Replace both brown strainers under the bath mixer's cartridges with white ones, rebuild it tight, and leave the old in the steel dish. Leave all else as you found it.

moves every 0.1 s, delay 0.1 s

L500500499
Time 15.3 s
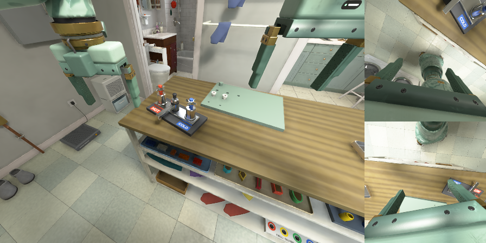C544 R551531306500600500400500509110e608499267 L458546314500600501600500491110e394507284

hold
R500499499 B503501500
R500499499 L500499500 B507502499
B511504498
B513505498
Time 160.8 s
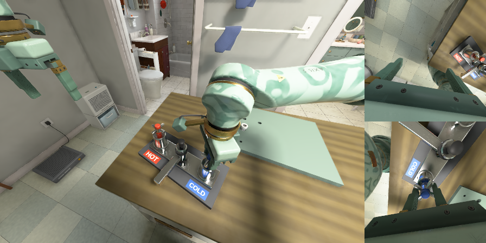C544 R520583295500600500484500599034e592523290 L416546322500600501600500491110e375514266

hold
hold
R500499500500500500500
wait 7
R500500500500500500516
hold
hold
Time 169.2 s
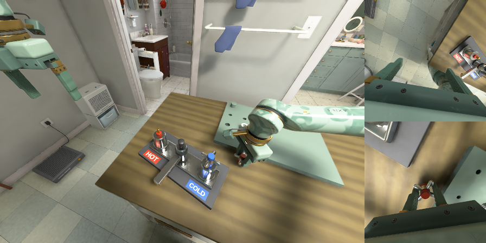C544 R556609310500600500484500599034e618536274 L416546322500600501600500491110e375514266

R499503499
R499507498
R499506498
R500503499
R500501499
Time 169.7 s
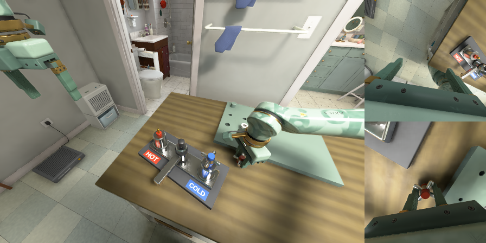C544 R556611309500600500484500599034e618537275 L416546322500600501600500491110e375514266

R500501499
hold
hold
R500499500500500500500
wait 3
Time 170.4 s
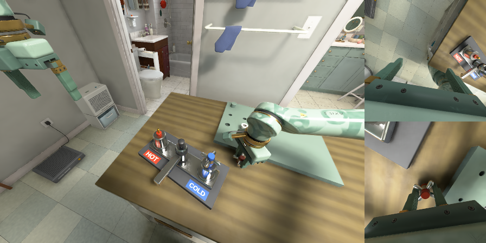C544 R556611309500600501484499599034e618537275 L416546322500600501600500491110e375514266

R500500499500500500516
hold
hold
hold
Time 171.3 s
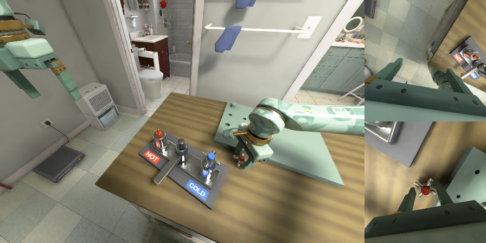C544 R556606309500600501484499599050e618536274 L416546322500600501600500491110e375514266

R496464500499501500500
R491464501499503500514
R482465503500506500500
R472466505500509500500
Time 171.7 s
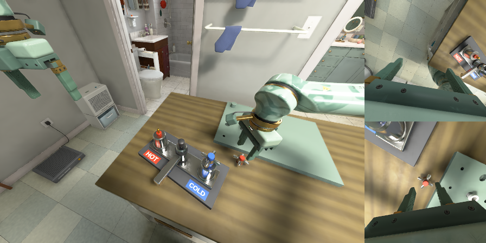C544 R554591310500600500487500599050e617528274 L416546322500600501600500491110e375514266

R464468506500510500500
R458471507500510500500
R456475508500511499500
R455478508500511500500
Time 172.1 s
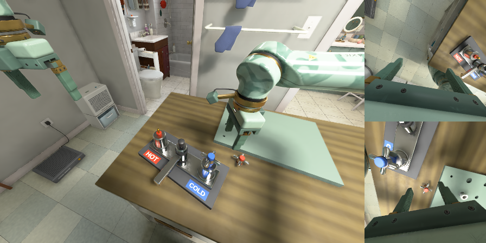C544 R538578312500600500501500600064e606521281 L416546322500600501600500491110e375514266

R455483508501511500500
R456489507501510500500
R456494508501510500500
R456498508501511501500
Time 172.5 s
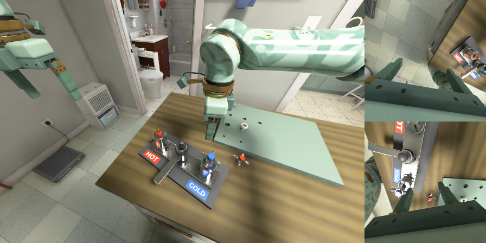C544 R519572316500600500517500599064e589517290 L416546322500600501600500491110e375514266

R455502508501511501500
R455504508501510500500
R456505508501510500500
R456507508501511501500
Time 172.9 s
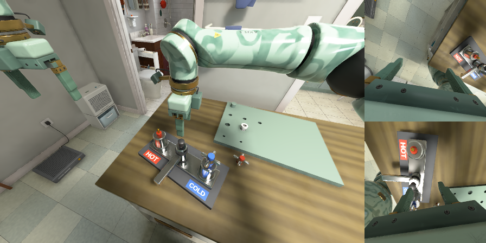C544 R499573319501600500532500595064e570517295 L416546322500600501600500491110e375514266

R458508508501511501500
R462508507501510500500
R472507505501508500500
R482506504501506501500
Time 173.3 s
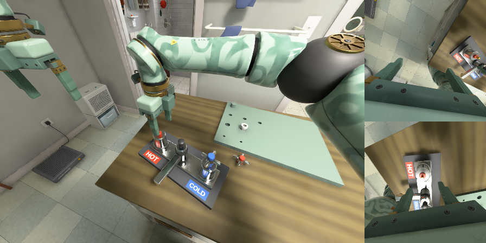C544 R482576322501600500547500588064e552520296 L416546322500600501600500491110e375514266

R492504503501504501500
hold
R500500500
hold
hold
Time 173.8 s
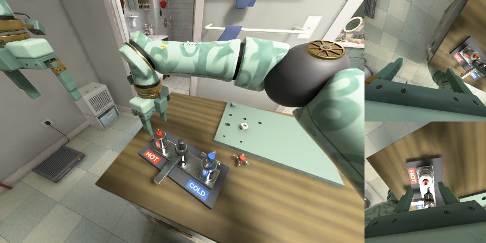C544 R479577323500600500551500586064e546522296 L416546322500600501600500491110e375514266

R501502500
R501506500
R501514500
R501522500
R501528500
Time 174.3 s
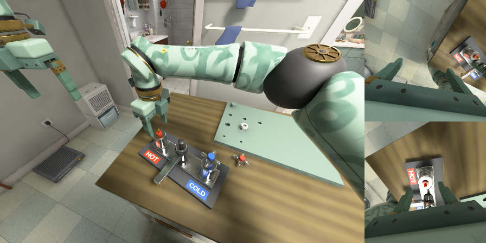C544 R479580323500600500551500586064e547524296 L416546322500600501600500491110e375514266

R500532500
R500525499
R500513499
hold
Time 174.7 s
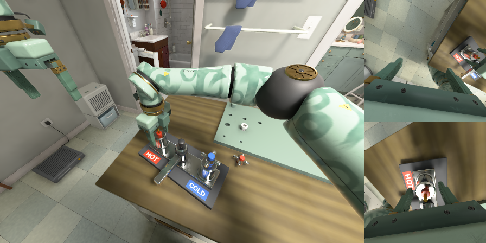C544 R479593323500600500551500586064e547531298 L416546322500600501600500491110e375514266

hold
R500499499499500500460
R500500499499500500460
R500500499500500500490
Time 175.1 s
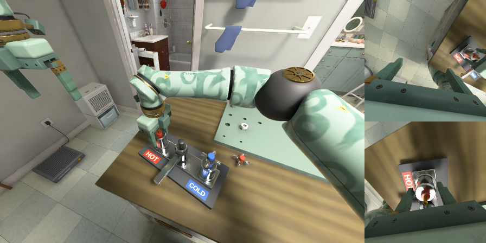C544 R479593323500600500551500586047e547531298 L416546322500600501600500491110e375514266

R500500499500500500490
R500500500500500500490
hold
hold
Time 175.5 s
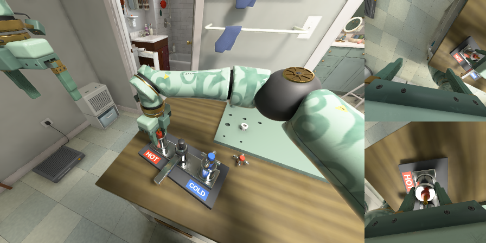C544 R479593323500600500551500586047e547531298 L416546322500600501600500491110e375514266

hold
R500492499
R500483499
R500475500
R500471500
R500469499
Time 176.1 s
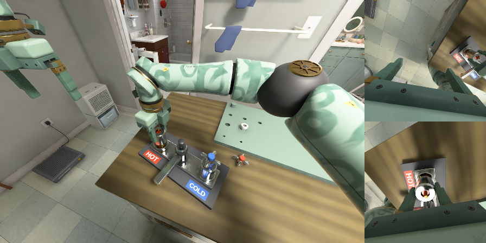C544 R479588323500600500551500586047e547528297 L416546322500600501600500491110e375514266

R500469499
R500470499
R501473499
R504480500500502500500
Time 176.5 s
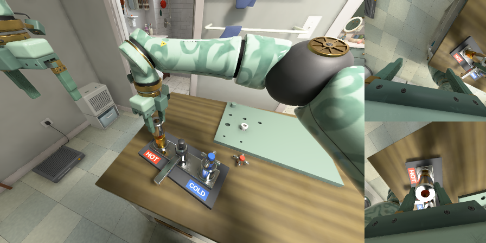C544 R479575323500600500551500586047e546520295 L416546322500600501600500491110e375514266

R509487502500506500500
R518493504500511500500
R526499506500514500500
R532505507500515500500
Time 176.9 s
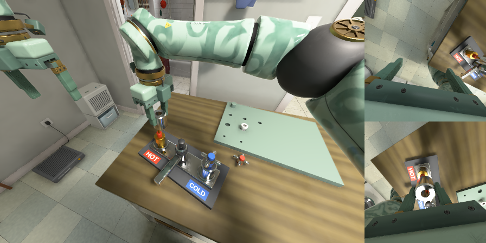C544 R483569324500600500558500581047e550516295 L416546322500600501600500491110e375514266

R536511508500515500500e533511506
R537518508500515500500e535515505
R537524508500515500500
R537528508500516500500
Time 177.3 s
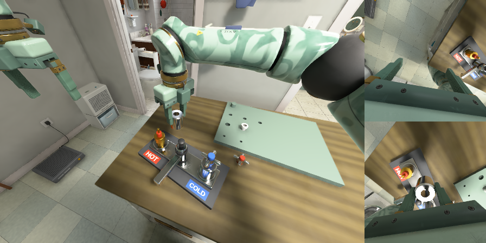C544 R497574328500600500575500567047e563520296 L416546322500600501600500491110e375514266

R537531508500516500500
R536533509499515500500
R536533509500515500500
R533531508500515500500
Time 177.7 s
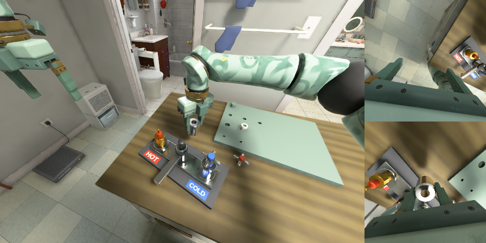C544 R513587332499600500588501548047e577529297 L416547322500600501600500491110e375514266

R529529506500515499500
R521525504500512499500
R513520503500508500500
R506511501
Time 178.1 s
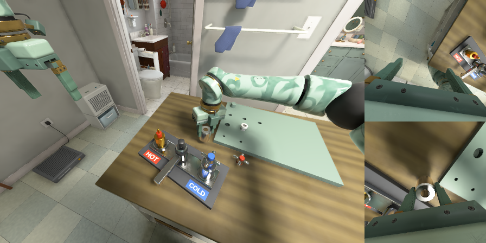C544 R525600335500600500596500528047e586536295 L416546322500600501600500491110e375514266

R502503500501501500500
hold
hold
R499504499
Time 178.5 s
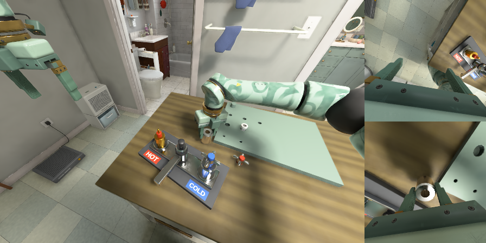C544 R527603335500600500597500525047e587539295 L416547322500600501600500491110e375514266

R499508499
R500507499
R500503500
R500501500
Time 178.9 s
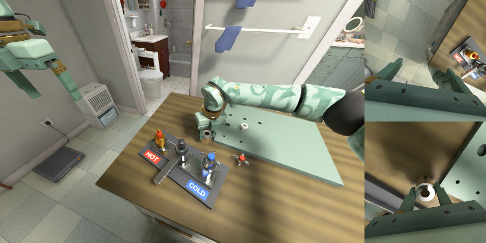C544 R527606335500600500597500525047e587540295 L416547322500600501600500491110e375514266

hold
hold
R500499500
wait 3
R500500499500500500517
